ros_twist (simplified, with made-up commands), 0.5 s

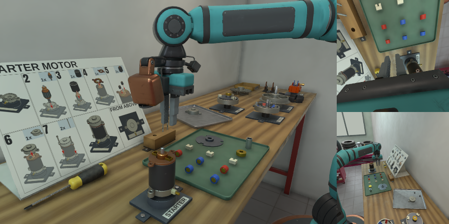R 587 289 145, -1 2 -100, -97 26 1, 15. Camera 387 825 339, 34 -90 -29, -93 -36 3

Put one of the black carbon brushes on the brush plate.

twist: {linear: {x: 0.069, y: -0.226, z: -0.037}, angular: {x: -0.01, y: 0.00, z: 0.02}}
gripper: {position: 0.015}
